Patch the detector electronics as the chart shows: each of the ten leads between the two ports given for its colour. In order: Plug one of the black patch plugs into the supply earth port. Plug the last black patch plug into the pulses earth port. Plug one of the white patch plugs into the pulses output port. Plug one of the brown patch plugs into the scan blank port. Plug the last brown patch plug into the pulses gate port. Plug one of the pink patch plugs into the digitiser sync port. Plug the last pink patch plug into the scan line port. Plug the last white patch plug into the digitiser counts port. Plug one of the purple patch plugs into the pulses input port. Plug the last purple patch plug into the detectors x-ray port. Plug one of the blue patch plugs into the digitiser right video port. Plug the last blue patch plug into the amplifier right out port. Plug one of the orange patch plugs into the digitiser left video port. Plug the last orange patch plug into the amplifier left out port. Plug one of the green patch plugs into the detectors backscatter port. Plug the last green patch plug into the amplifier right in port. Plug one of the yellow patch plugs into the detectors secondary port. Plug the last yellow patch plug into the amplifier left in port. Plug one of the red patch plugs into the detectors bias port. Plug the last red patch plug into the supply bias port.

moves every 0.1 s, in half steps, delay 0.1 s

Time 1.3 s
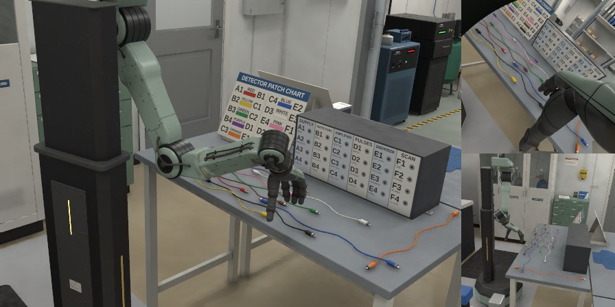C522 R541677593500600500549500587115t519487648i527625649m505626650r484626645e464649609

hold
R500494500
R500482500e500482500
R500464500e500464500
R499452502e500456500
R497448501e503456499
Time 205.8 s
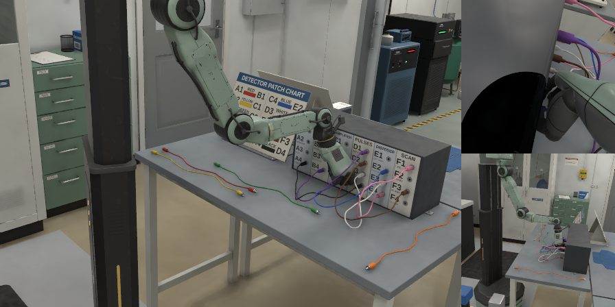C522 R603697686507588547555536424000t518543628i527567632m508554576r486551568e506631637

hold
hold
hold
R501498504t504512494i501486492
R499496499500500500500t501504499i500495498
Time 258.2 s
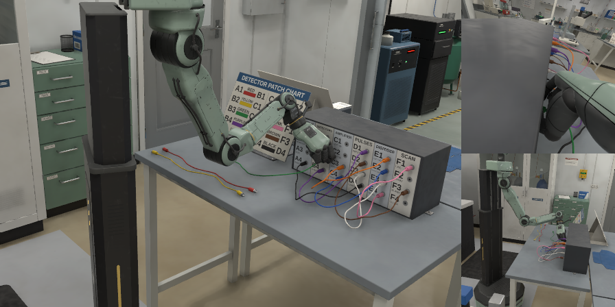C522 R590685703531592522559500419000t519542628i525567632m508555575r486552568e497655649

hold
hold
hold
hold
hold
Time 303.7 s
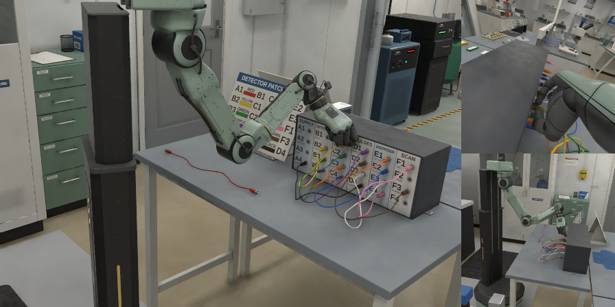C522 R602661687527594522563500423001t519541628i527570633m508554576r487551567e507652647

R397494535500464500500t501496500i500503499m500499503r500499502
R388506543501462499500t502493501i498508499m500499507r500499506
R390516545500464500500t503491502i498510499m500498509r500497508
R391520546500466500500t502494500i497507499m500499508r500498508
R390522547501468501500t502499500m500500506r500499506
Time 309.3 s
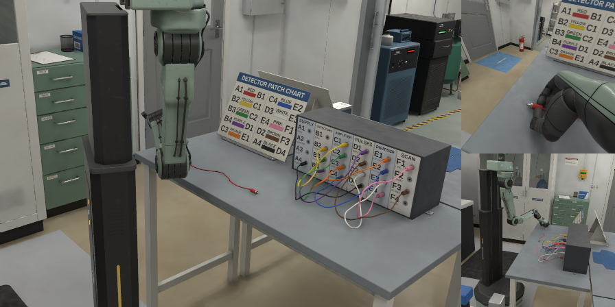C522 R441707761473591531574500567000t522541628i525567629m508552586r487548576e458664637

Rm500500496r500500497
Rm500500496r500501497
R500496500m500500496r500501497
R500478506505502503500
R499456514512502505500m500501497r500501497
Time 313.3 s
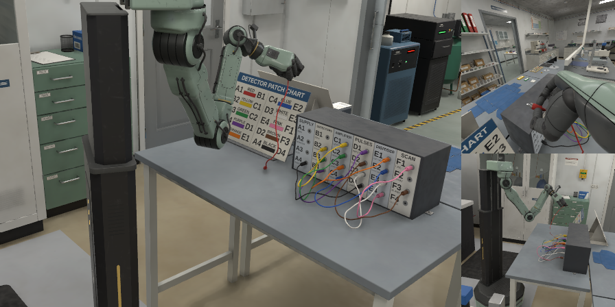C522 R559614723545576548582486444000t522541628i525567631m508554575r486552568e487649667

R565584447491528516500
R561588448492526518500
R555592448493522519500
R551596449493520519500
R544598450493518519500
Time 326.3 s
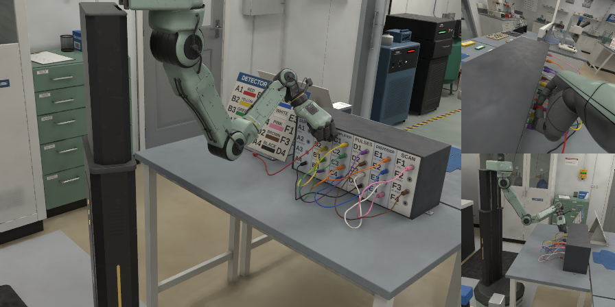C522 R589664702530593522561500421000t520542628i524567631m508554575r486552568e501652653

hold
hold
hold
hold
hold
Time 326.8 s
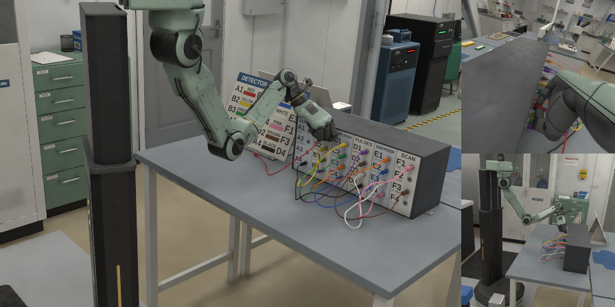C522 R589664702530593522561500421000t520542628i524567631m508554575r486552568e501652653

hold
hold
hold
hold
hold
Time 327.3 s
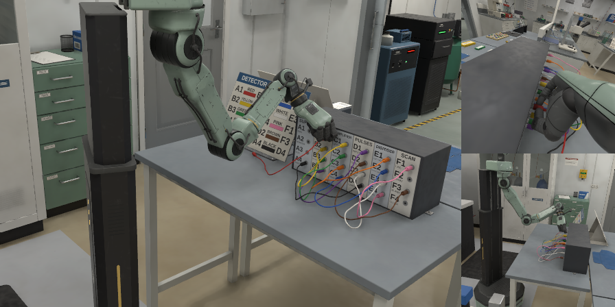C522 R589664702530593522561500421000t520542628i524567631m508554575r486552568e501652653

hold
hold
hold
hold
hold
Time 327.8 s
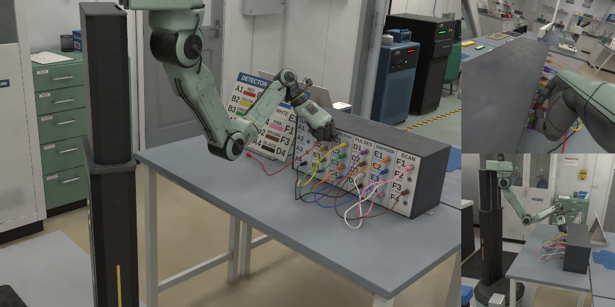C522 R589664702530593522561500421000t520542628i524567631m508554575r486552568e501652653

hold
hold
hold
hold
hold
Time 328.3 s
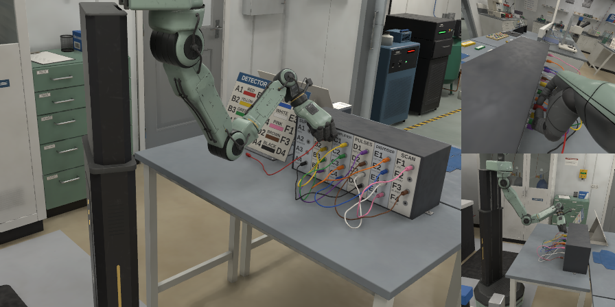C522 R589664702530593522561500421000t520542628i524567631m508554575r486552568e501652653

hold
hold
hold
hold
hold
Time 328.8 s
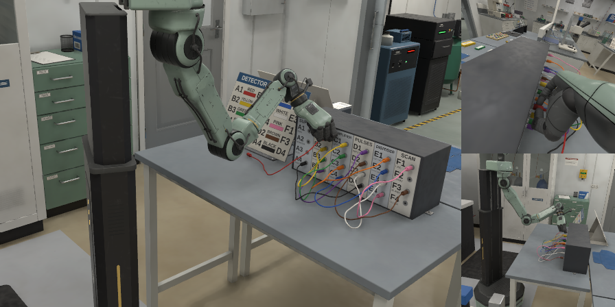C522 R589664702530593522561500421000t520542628i524567631m508554575r486552568e501652653

hold
hold
hold
hold
hold
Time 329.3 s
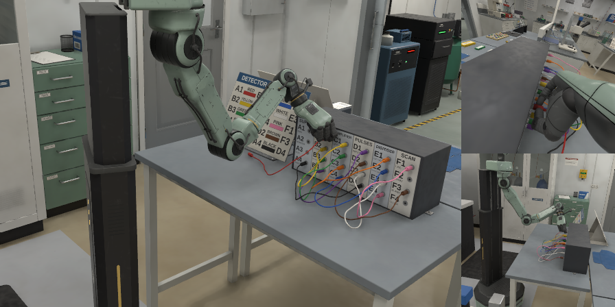C522 R589664702530593522561500421000t520542628i524567631m508554575r486552568e501652653

hold
hold
hold
hold
hold
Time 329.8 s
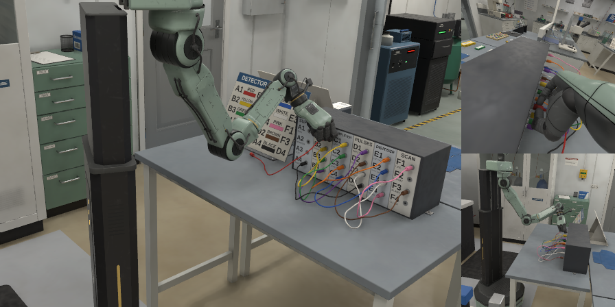C522 R589664702530593522561500421000t520542628i524567631m508554575r486552568e501652653

hold
hold
hold
hold
hold
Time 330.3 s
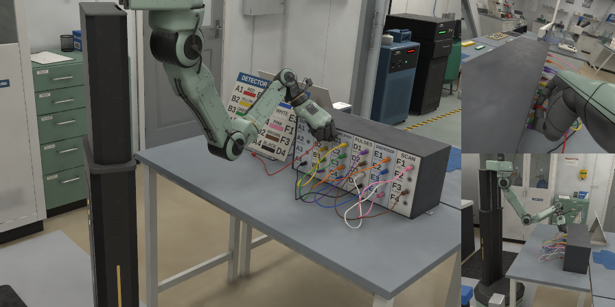C522 R589664702530593522561500421000t520542628i524567631m508554575r486552568e501652653

hold
hold
hold
hold
hold
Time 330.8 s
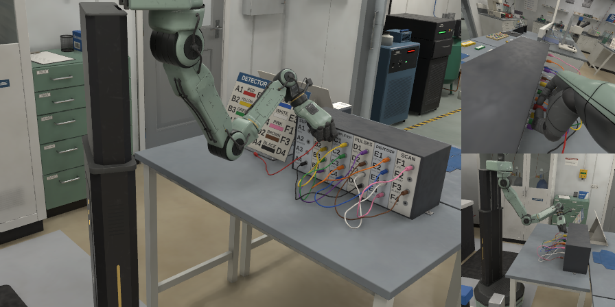C522 R589664702530593522561500421000t520542628i524567631m508554575r486552568e501652653

hold
hold
hold
hold
hold
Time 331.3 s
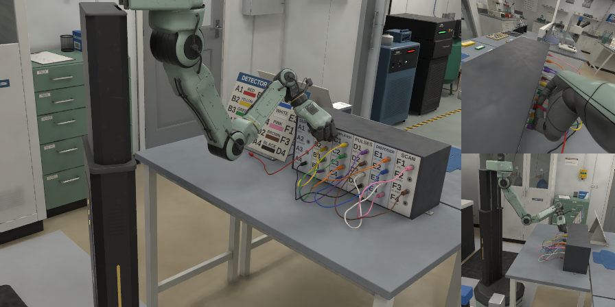C522 R589664702530593522561500421000t520542628i524567631m508554575r486552568e501652653

hold
hold
hold
hold
hold
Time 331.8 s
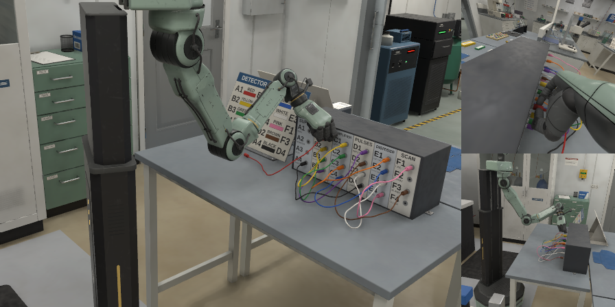C522 R589664702530593522561500421000t520542628i524567631m508554575r486552568e501652653

hold
hold
hold
hold
hold
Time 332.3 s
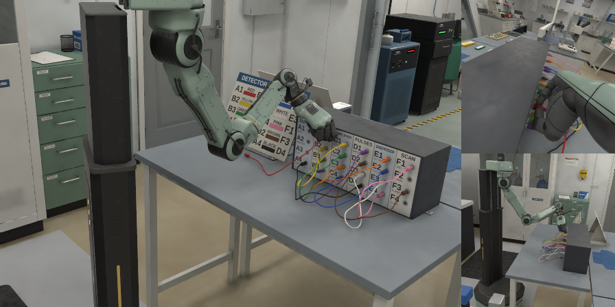C522 R589664702530593522561500421000t520542628i524567631m508554575r486552568e501652653

hold
hold
hold
hold
hold
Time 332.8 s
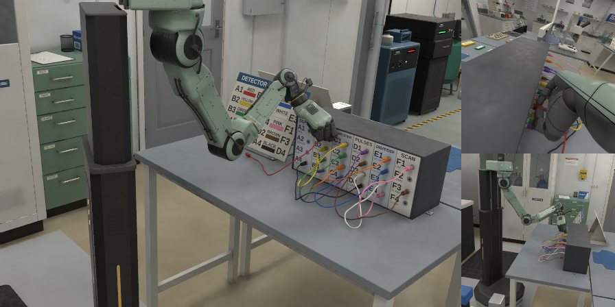C522 R589664702530593522561500421000t520542628i524567631m508554575r486552568e501652653

hold
hold
hold
hold
hold
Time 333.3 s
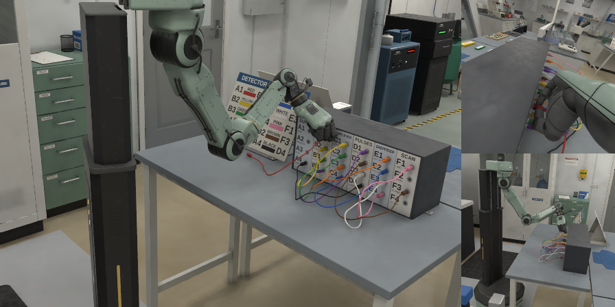C522 R589664702530593522561500421000t520542628i524567631m508554575r486552568e501652653

hold
hold
hold
hold
hold
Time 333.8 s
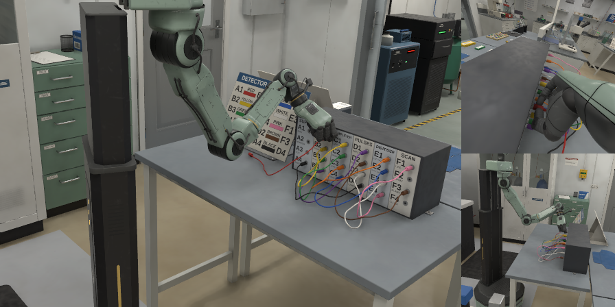C522 R589664702530593522561500421000t520542628i524567631m508554575r486552568e501652653

hold
hold
hold
hold
hold
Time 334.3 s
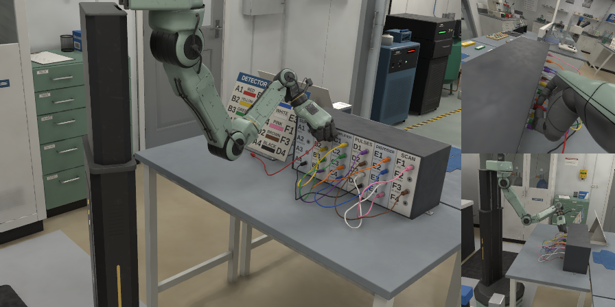C522 R589664702530593522561500421000t520542628i524567631m508554575r486552568e501652653

hold
hold
hold
hold
hold
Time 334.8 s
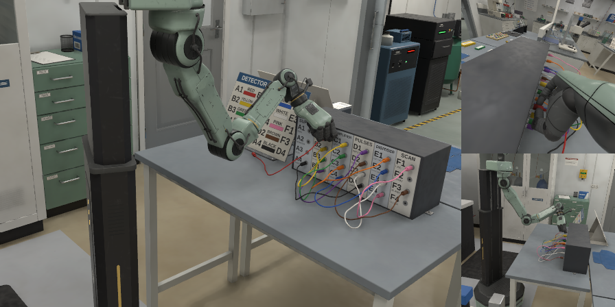C522 R589664702530593522561500421000t520542628i524567631m508554575r486552568e501652653

hold
hold
hold
hold
hold
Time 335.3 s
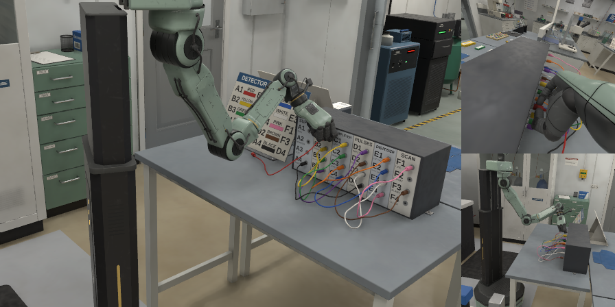C522 R589664702530593522561500421000t520542628i524567631m508554575r486552568e501652653

hold
hold
hold
hold
hold
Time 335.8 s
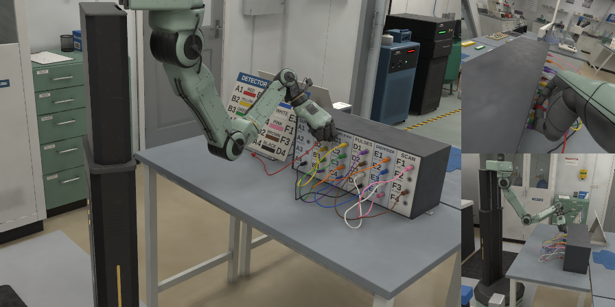C522 R589664702530593522561500421000t520542628i524567631m508554575r486552568e501652653

hold
hold
hold
hold
hold
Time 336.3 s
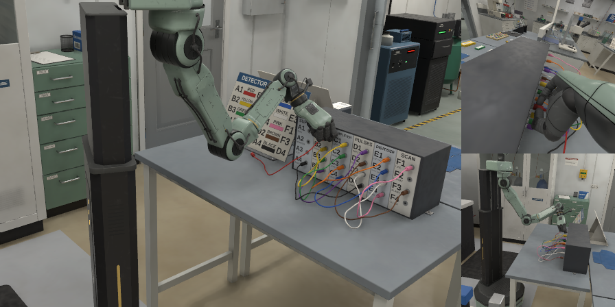C522 R589664702530593522561500421000t520542628i524567631m508554575r486552568e501652653

R505498506t504513494i503487492
R499494501t501505498i501495497
R486478502499494501500t499500500i499500500
R468464509499486501500t499499500i498501500
R436474533500478500500
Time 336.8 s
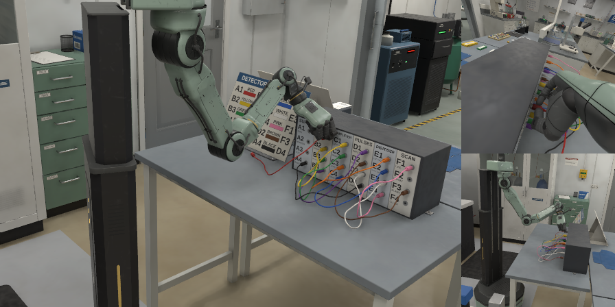C522 R587661702529593523563500423000t520542628i524570633m508554575r486552568e500652653

R409496557501470499500t501497500i500503499m500499503r500499502
R404516569501468499500t501494500i499507499m500499507r501497506
R409530573501470499500t502491501i499510499m500501508r501497508
R412538573501472501500t502490501i499509500m500500507r501498508
R412540573501472501500t501494501m500500507r500499506
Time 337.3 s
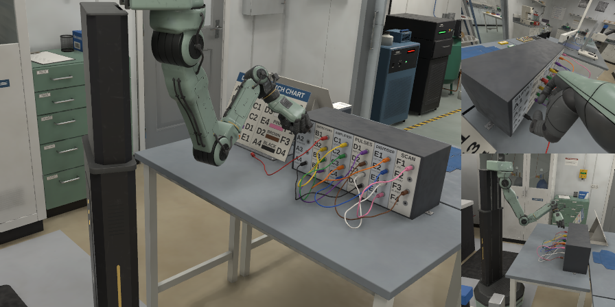C522 R563664719523592531582499443011t521535629i523577631m508554583r487549575e488657652

R412544573503472500500t501499500
R414548571503472500500m500500504
R418554570503472500500r500500501
R424560571503472500500
R431568567503474500500
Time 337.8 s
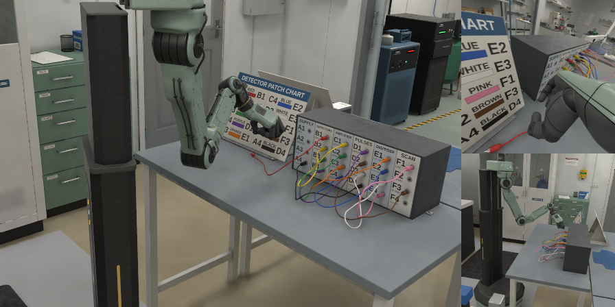C522 R538677739514592536594499466016t522532629i523580631m508553589r487548579e477660650

R443572559504474502500
R462568545503480503500
R484556527501488501500
R495532512
hold
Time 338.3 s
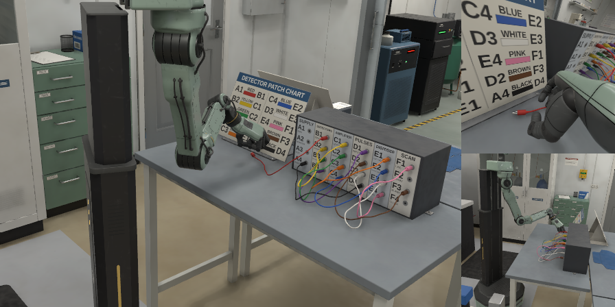C522 R527694752507592539599500483016t522532629i523580631m508553590r487548580e473660649

hold
hold
hold
hold
R502508511500498500500
R506518524
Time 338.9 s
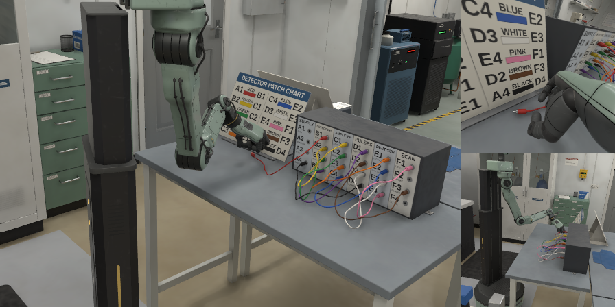C522 R527695752507592540599500483016t522532629i523580631m508553590r487548580e473661648

R508528533501496499500
R509534535
R506538524501496499500
R502534514
R501526504
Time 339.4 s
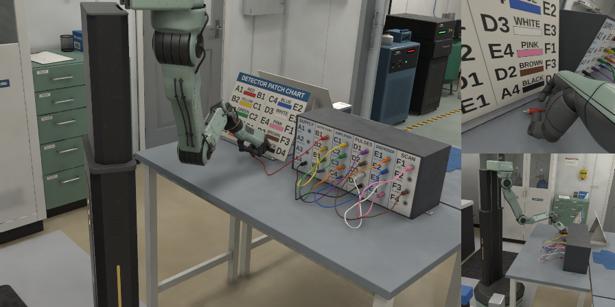C522 R529704760506591540599500487016t522532629i523580631m508553590r487548580e475658654

R500518500
hold
hold
R500500500
Rt500502500i500498500
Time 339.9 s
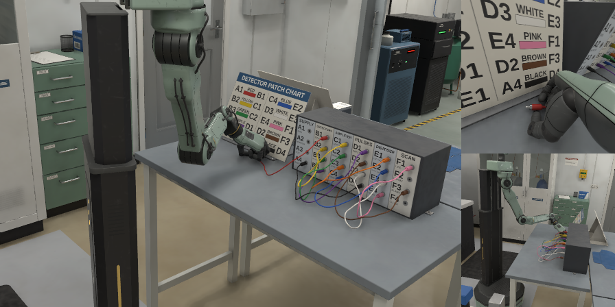C522 R529707760506591541599500487015t522532629i523580631m508553590r487548580e475658654

Rt500505500i501495500
Ri501495500
Ri501494500
Rt500502500i500495500
Ri500495500
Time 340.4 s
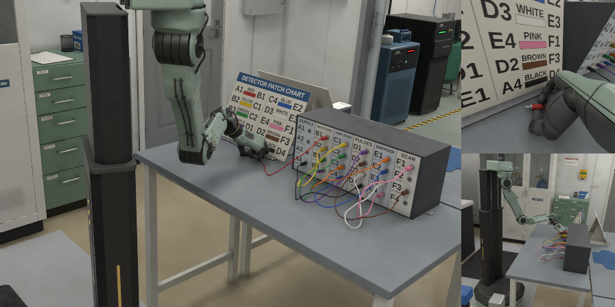C522 R529707760506591541599500487007t522537629i524574631m508553590r487548580e475658654

Rt500502500i501495500
Rt500503500i501495500
Rt500500499i500499500
Rt500503498i500496498m500500499r500500499
Rt500506497i501493496m500499496r500500497
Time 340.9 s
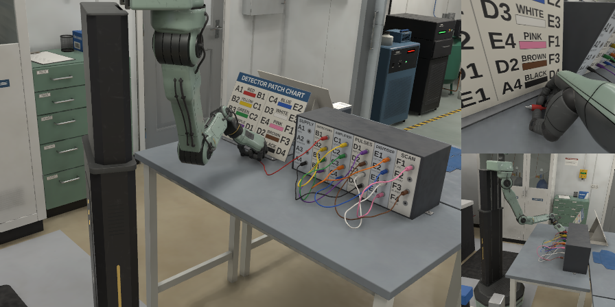C522 R529707760506591541599500487003t522538629i525569632m508553590r487548580e475658654

Rt501509496i502491495r500500496
Rt501508497m500500496
Rt501508497i501493497m500500496r500500496
Rm500500496
Rt501508497m500500496r500500497
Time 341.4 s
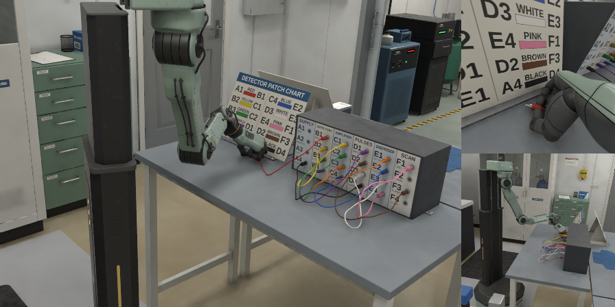C522 R529707760506591541599500487001t523539628i525566630m508553584r487548575e475658654

Rm500500496r500501497
R500496497
R505476490500504500500i501493496m500500496r500501497
R512454481500508500500
R527438458499512499500t500508496m500501498r500501497
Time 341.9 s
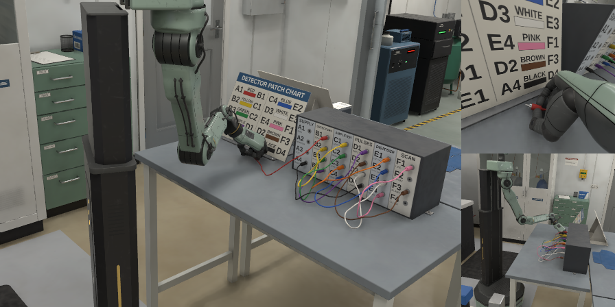C522 R529705759506591541599499485001t523540629i525566630m508552578r487549571e475658653

R542434433499518496500
R551436419498520494500
R556442415496520493500m500501499r500502499
R559444416496520490500
R559446416496522490500
